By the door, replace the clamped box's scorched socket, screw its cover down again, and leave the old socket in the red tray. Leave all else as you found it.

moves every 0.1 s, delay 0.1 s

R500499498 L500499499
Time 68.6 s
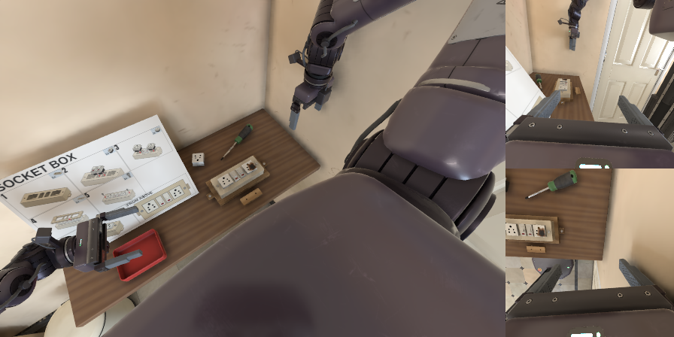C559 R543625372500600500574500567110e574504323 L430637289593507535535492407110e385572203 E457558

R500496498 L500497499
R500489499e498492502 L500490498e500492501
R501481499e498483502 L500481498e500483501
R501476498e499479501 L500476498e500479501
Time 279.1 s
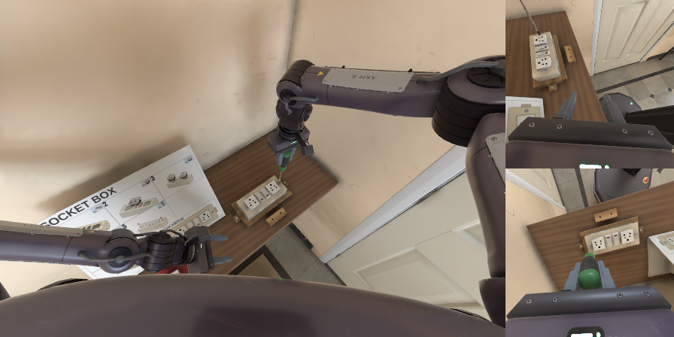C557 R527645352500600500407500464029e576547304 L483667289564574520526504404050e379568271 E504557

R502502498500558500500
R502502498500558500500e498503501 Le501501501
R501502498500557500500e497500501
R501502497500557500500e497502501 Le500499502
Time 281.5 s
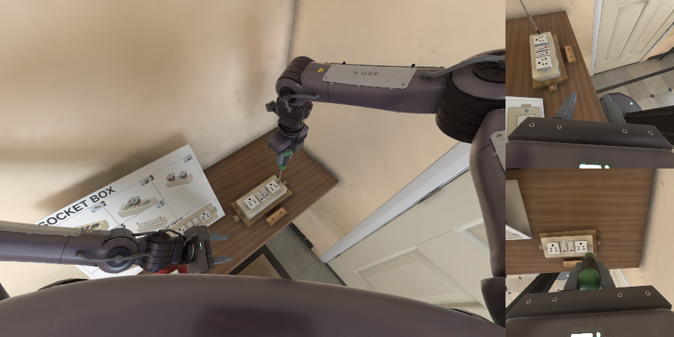C557 R526643352500600500571500570029e575544304 L483666289564574520526504404050e379567270 E504557

R502500497501444500500
R501499499500444500500
R501499500500444500500
R501498500500444500500e493493500
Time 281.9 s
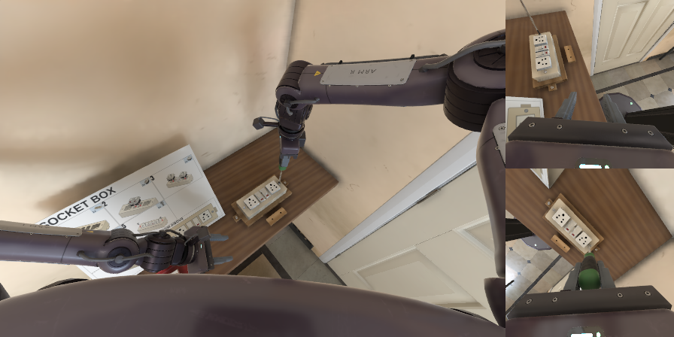C557 R526644351500600500494500600029e573538304 L483667289564574520526504404050e379568271 E504557

R501499499500443500500e497499500
R502499499500444500500e499501500
R501499499500444500500e500501500
R501499499500444500500e497502501
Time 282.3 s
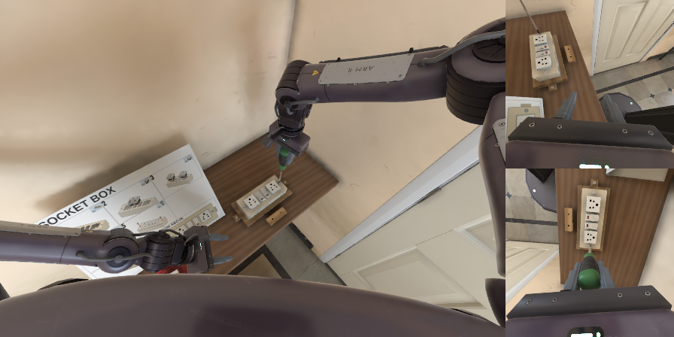C557 R527643352500600500420500561029e571536304 L483666289564574520526504404050e379567270 E504557

R501499499500444500500e497502501
R501499499500443500500e499500500
R502499499500443501500e500501500
R502499499500444501500e499499500
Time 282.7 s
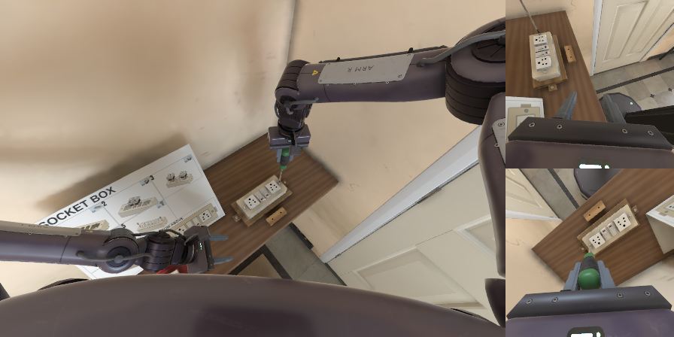C557 R526643352500600500402500480029e571536304 L483666289564574520526504404050e379568270 E504557

R500499498500444500500e497502501
R500499498500443500500e497503501
R500500498500444500500e497502501
R500499499500444500500e495500501
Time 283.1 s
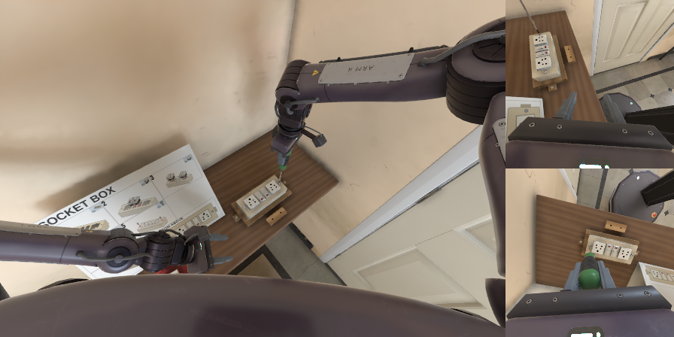C557 R526643352500600500452500412029e571536304 L483666289564574520526504404050e379567270 E504557

R500500498500447500500e496501501
R500503499500467500500
R501505499500493500500
R502504499500523500500
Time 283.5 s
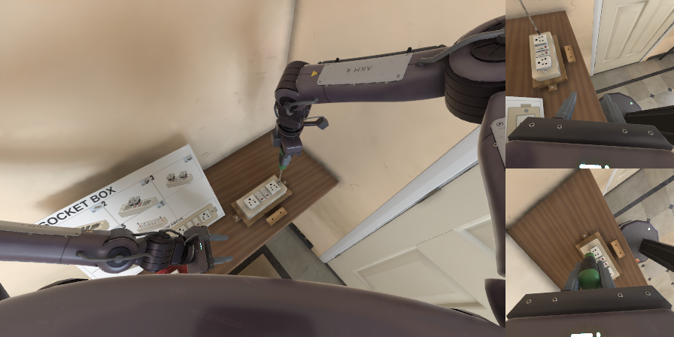C557 R526644352500600500520500402029e570536304 L483666289564574520526504404050e379568270 E504557

R503502498501547501500
R503502498501557501500
R503502499500559501500
R501502499500560500500
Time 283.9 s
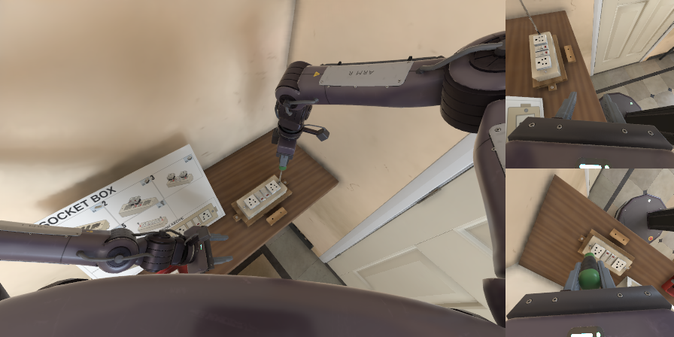C557 R527644352500600500464500407029e574541304 L483666289564574520526504404050e379568271 E504557

R502502498500560500500e503513500
R502502498500560500500
R501502498500560500500
R501502498500560500500e500510501
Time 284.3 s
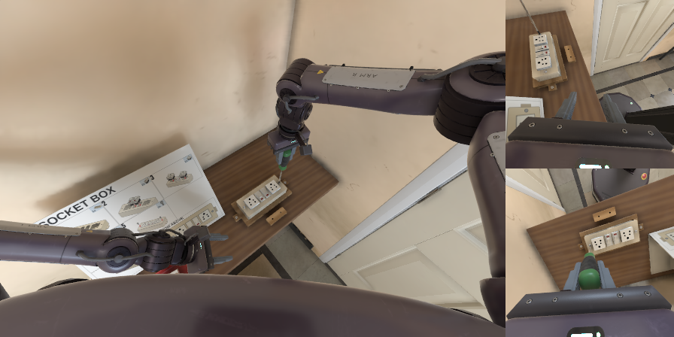C557 R527644352500600500405500469029e576546304 L483666289564574520526504404050e379568271 E504557

R503502498500560501500e499502500 Le501501501
R503502498500560501500e501502500
R501502498500560500500e498504501
R501502497500560500500e496502501 Le500500501
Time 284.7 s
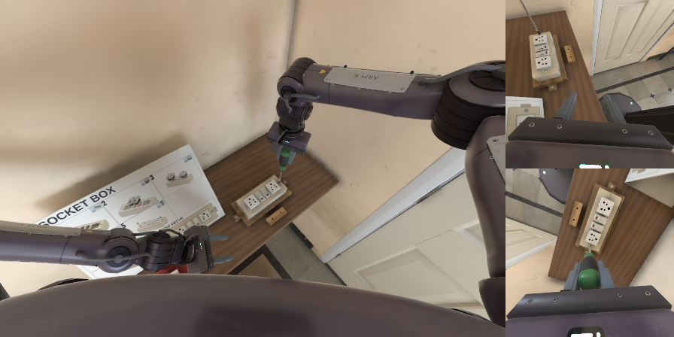C557 R527644352500600500416500555029e577548304 L483666289564574520526504404050e379568271 E504557

R501502497500560500500e498502501 Le500500501
R500502498500560500500e497503501
R500502498500560500500e497503501 Le501501501
R501502498500559501500e498502500 Le501500502
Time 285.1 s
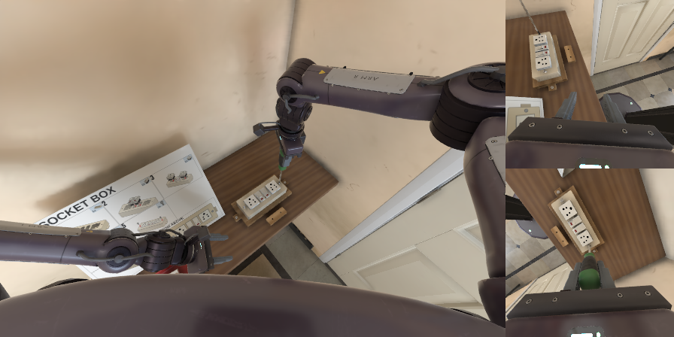C557 R526644352500600500491500600029e576549304 L483666289564574520526504404050e379568271 E504557

R501502498500560501500e499501500
R501502498500560501500e500504501
R501502498500561501500e499503500 Le500501500
R501502498500562501500e499500501
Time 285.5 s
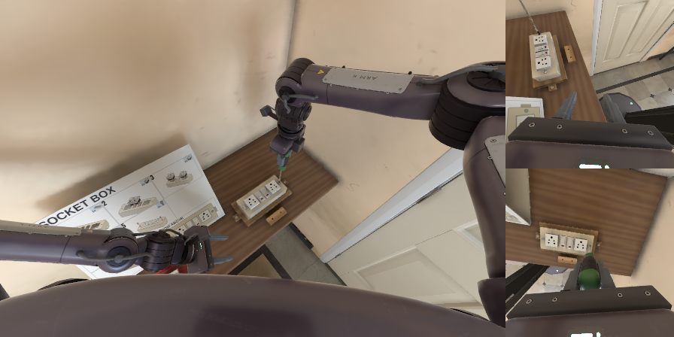C557 R526644352501600500571499571029e576548304 L483666289564574520526504404050e379567271 E504557

R501502499500557501500
R501502499500537501500e499505500 Le501500503
hold
hold
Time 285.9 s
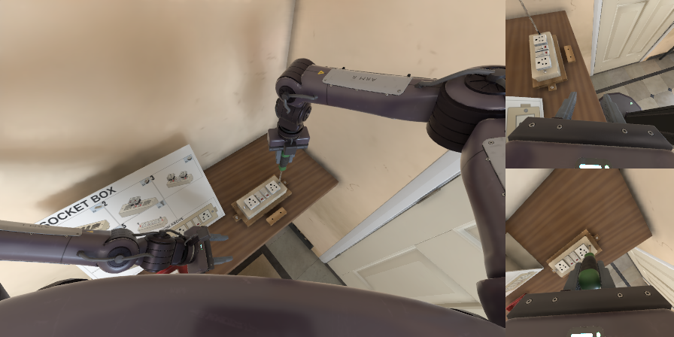C557 R526644352500600500600500506029e576549304 L483667289564574520526504404050e379568271 E504557

hold
hold
R500502499500501500500
R500500499500498500500
R501498498501496501500
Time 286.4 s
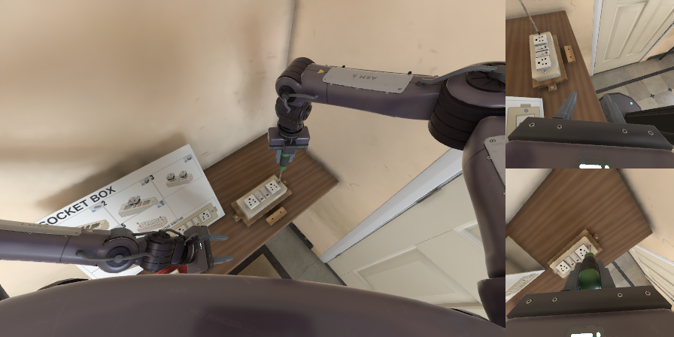C557 R526644352501600500600499505029e575549304 L483666289564574520526504404050e379567271 E504557

R501493498500496502500
R500487497499496503500
R495484494497498506500
R491486490495501511500
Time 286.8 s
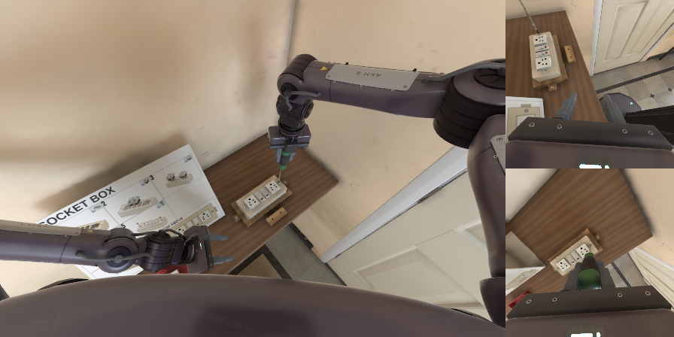C557 R526642351498600499599502511029e577547303 L483666289564574520526504404050e379567271 E504557

R484493487491503516500
R480500484488504521500
R477504482486505524500
R478505480486506526500 L501499500
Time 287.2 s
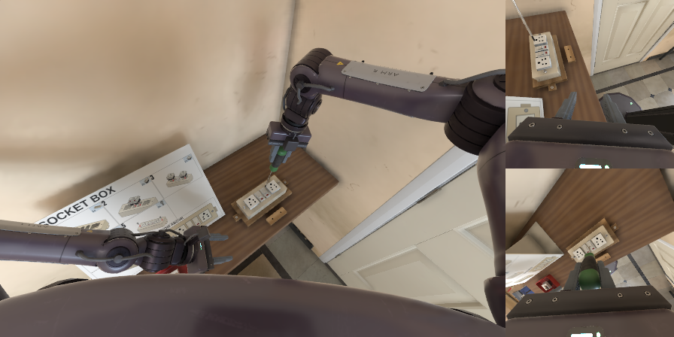C557 R519638347475596487597526506029e583551301 L483666289564574520526504404050e379567271 E504557

R480505479487505525500 L503495502501501499500
R485503476491504524500 L506489505502502497500
R493501472498504521500e535524474 L510479512504504494500
R503499467506504519500e546520465 L514468518507506491500
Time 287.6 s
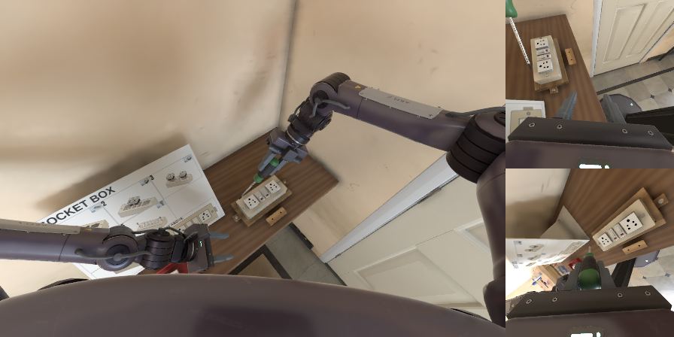C557 R510641338441576474580559491029e592563296 L484664290565573520525504403050e379566270 E504557

R511497464513503516500 L519458524510507488500
R517495462518504513500 L521453528511508486500
R518495464519504511500 L520454528510508487500
R515496470516504509500 L516460524509506488500
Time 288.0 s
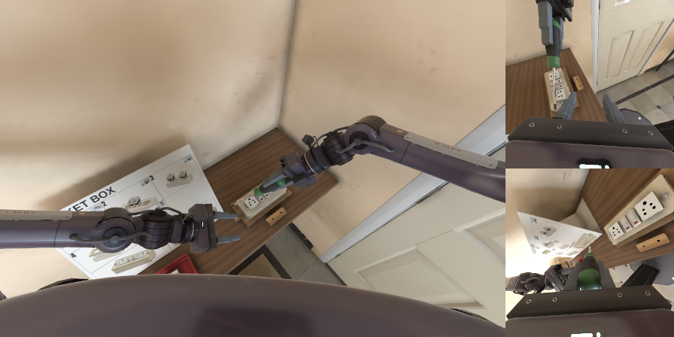C557 R513640323423563490563577500029e614570275 L491647301579557521516514402050e377562269 E504557

R510497479511503506500 L511472517507504491500
R506499487507501504500 L506482512505503495500
R502500493504500502500 L503491506502501497500
R500500497
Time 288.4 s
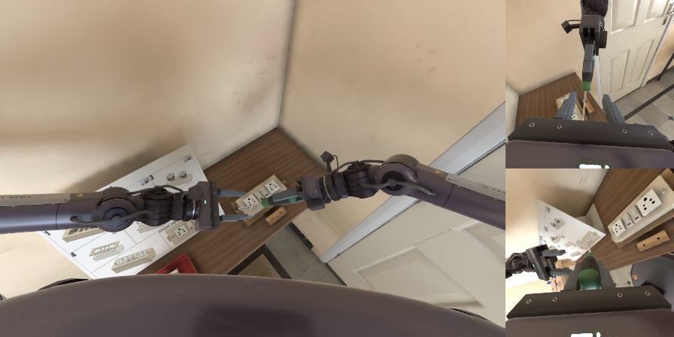C557 R518639314417556505556582512029e623570260 L496634310587544521512522403050e377561271 E504557

R500499499 L500500499500500500500
hold
hold
hold
hold
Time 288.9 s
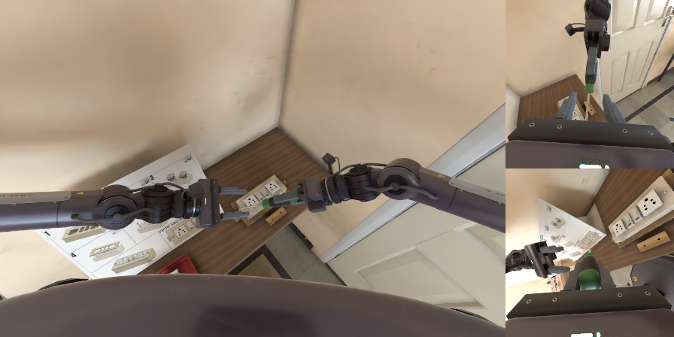C557 R518639314417555505555582513029e624569258 L497634310588544521512522403050e377561271 E504557

R499499499
hold
R499499499 L500500499
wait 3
L504502500
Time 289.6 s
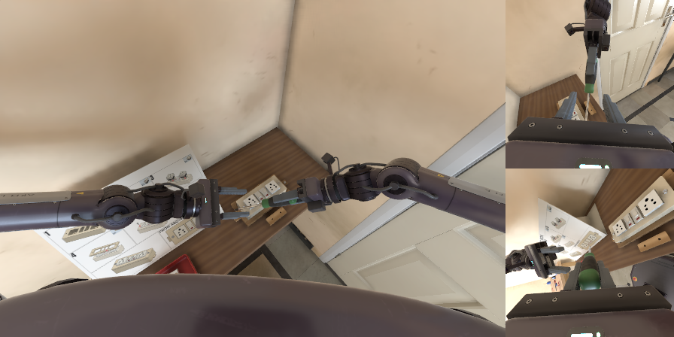C557 R518639314417555505555582513029e624570258 L497634310588544521512522403050e378561271 E504557

L510505501501501500500
L516508503
L520511505501501500500
L524513505501501500500
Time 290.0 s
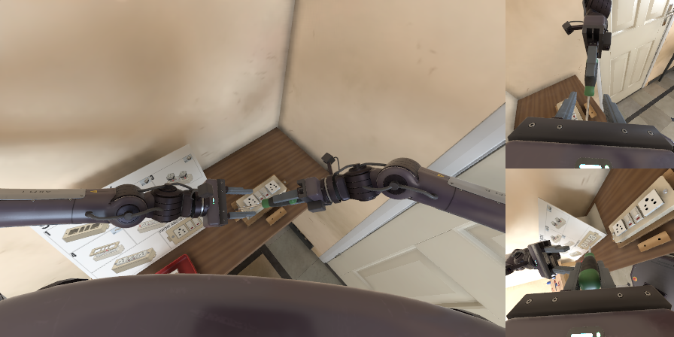C557 R518639314417555505555582513029e624570259 L502637311588543520510523403050e380564276 E504557

L525513505501501499500
L521511503
L516507503
L511505501
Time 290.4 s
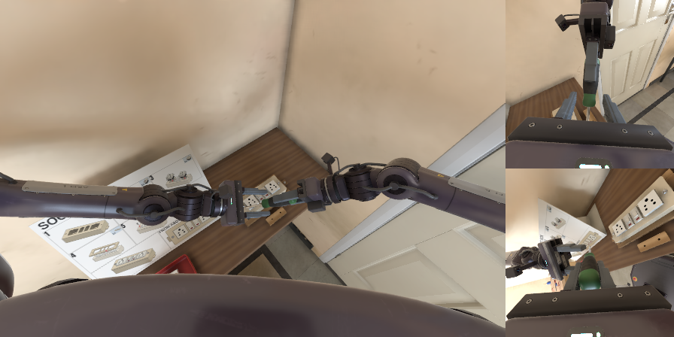C557 R518639313417555505555582513029e624570258 L512642314589542519509524403050e388570284 E504557

L506503500
L502501500
hold
hold
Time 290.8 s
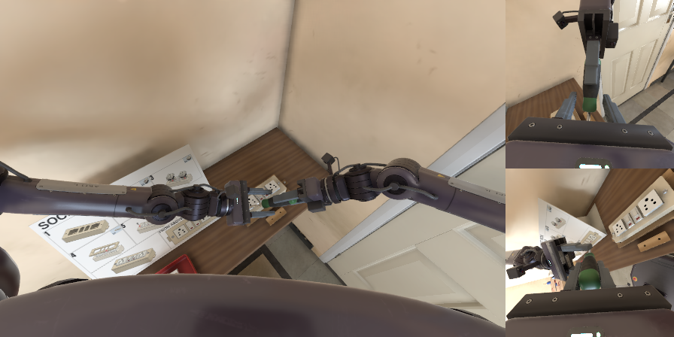C557 R518639313417555505555582513029e624570258 L515643314589542519510524403050e391572287 E504557

L500499498500500500460
L500499498500500500460
L500499499500500500460
hold
L499500499500500500460
L499500499500500500466
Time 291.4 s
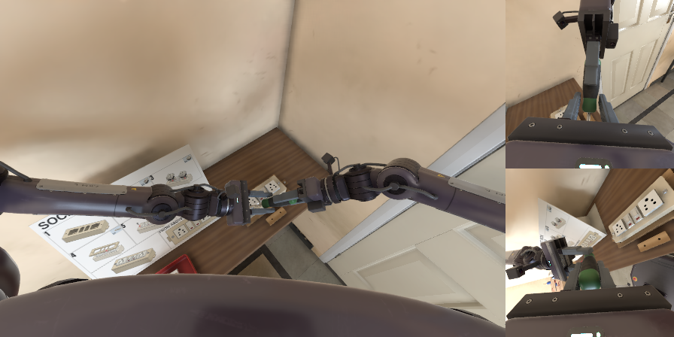C557 R518639313417555505555582513029e624570258 L515643314588542519510524403028e391572287 E504557

hold
hold
hold
hold
R500499498500500500521
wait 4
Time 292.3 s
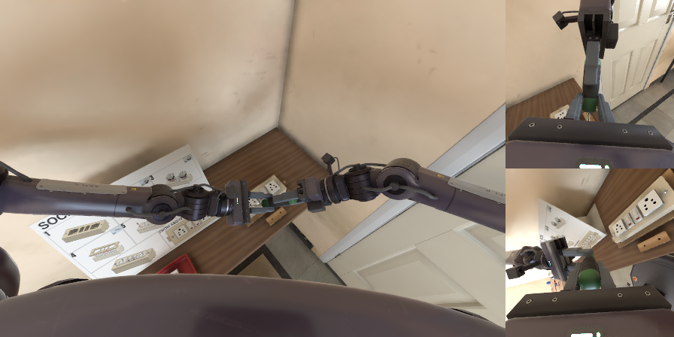C557 R518639313417555505555582513029e624570258 L515643314589542519509524403027e391573287 E504557

hold
hold
hold
R501498499
R504496499
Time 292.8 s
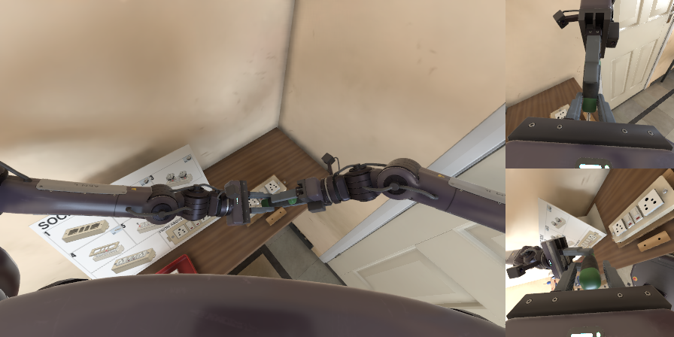C557 R518639313417555505555582513050e624570258 L515643314588543519510524403027e391572287 E504557

R510493498 L500499498
R516489498
R520486498500500499500 L500500500
R525485499501501498500 L500501503499499501500
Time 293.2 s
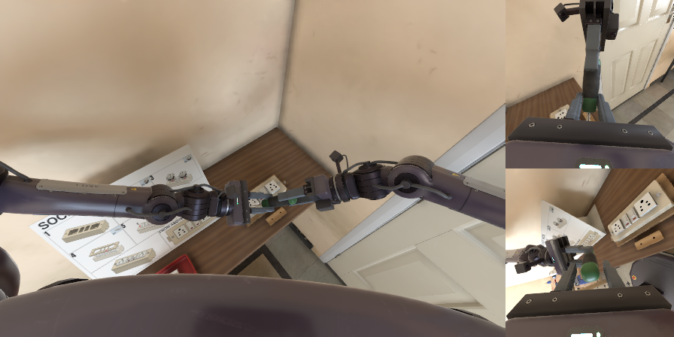C557 R522636313417555505555582513050e626567255 L515643314588542519510524403027e391572287 E504557

R527487501501502496500 L499505510497497502500
R528492504502504492500 L498511519495494502500
R529498507503506488500 L497517530492491503500
R529503510505508484500 L496523540490488505500
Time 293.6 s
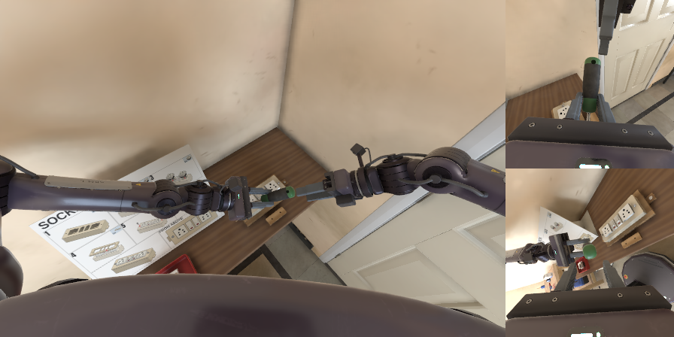C557 R535631315423563511564576512050e629561248 L514647321586546522515518403027e392573288 E504557

R530506512505510481500 L496526546489485505500e521506517
R531507514505510480500 L495527548488484505500e523507517
R532507514506510479500 L495526551488483506500
R533507513506511478500 L494525551488481508500
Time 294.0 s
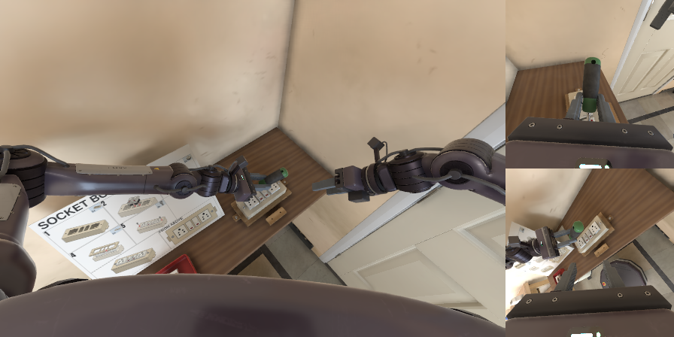C557 R549634320446580526584554506050e630557244 L513659342576557531536503407027e401576294 E504557

R534507513506511478500 L493522551489480509500
R535506514507512477500e497499513 L493520552490479511500
R534505514507511478500 L493520552491479512500
R532504512506510479500 L493520551492479511500
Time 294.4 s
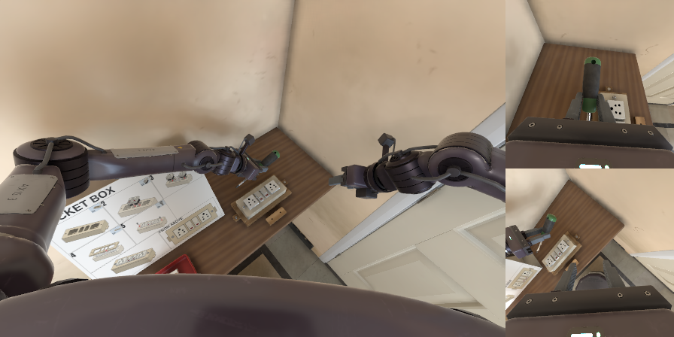C557 R565637327481589541597523494050e630557246 L511669365555573540563496422027e414580301 E504557

R527503509505509482500 L493519545493480510500
R520501507504507487500 L494517535495483508500
R512501503502504492500 L494514524497488506500
R504500500501502496500 L495510513498493504500
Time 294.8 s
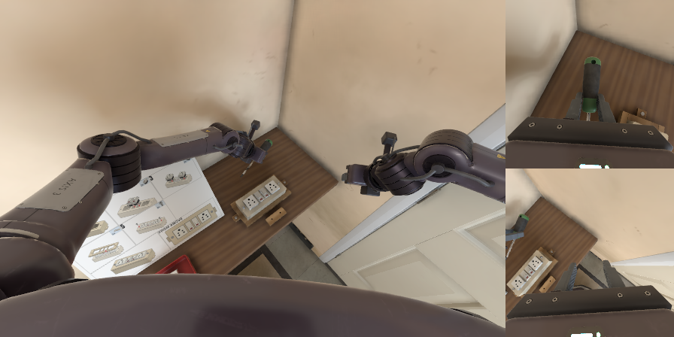C557 R575638330505588547599502484050e628558251 L508677382535583544581498441027e435582306 E504557

L497505506499496503500
hold
R499499499
hold
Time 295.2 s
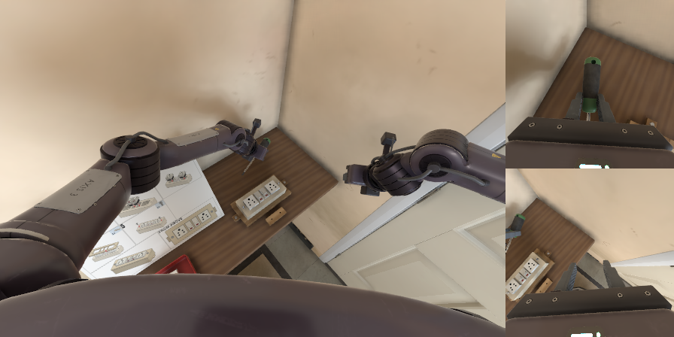C557 R576638331509588547598499482050e627559253 L507681387527585545585501447027e444584306 E504557

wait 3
R498499498 L498498498
hold
L498498498
hold
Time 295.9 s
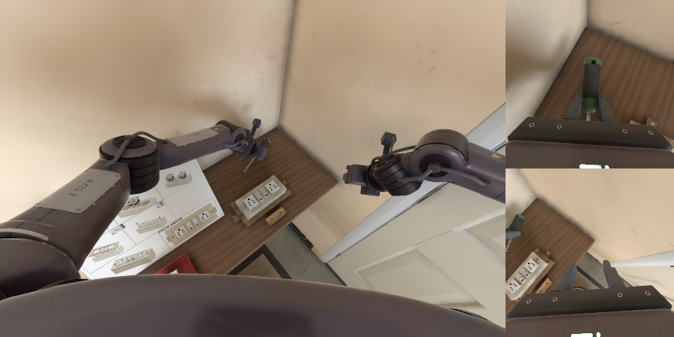C557 R576639331509588547598499482050e628559253 L507681387527585545585501447027e444584306 E504557

hold
L498501499
L499504499501499499500
L499508498
L499511498501499499500
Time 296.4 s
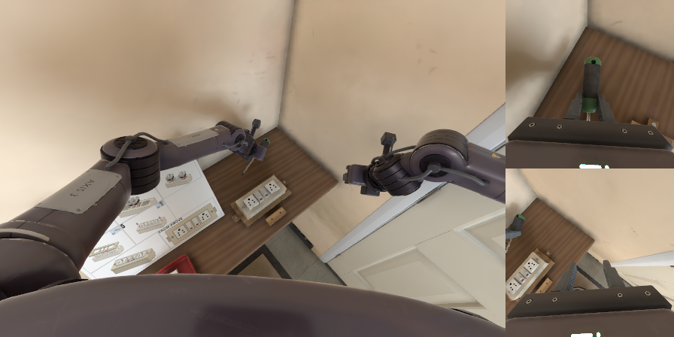C557 R576639331509588547598499482050e628559253 L507682387528585545585500447027e444584306 E504557

L499514499
L499514499501499500500
L499510498
L499507498
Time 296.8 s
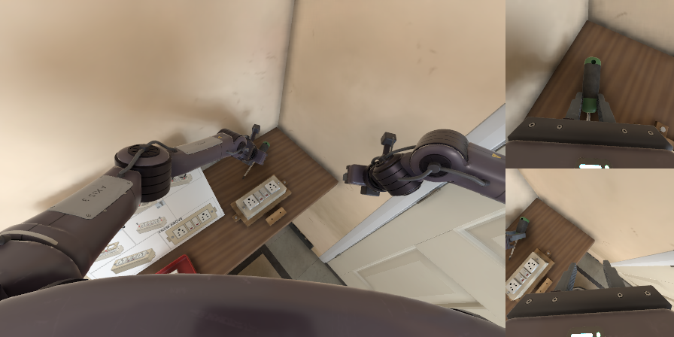C557 R576639331509588547598499482050e628559253 L507688387528584547586500449027e450588303 E504557

L498503498
L499501498500500499523
L498500498
hold
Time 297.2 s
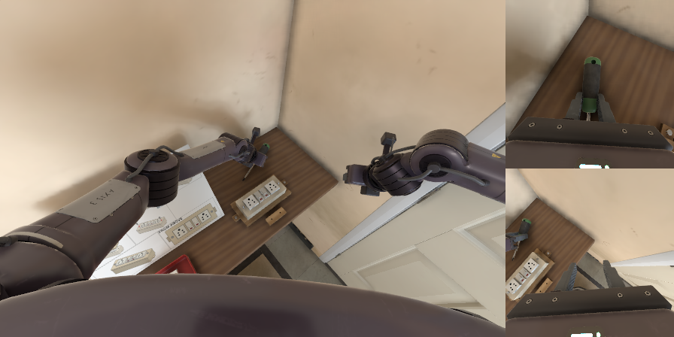C557 R576639331509588547598499482050e627559253 L507691387528584547586500449027e453589302 E504557

hold
hold
hold
hold
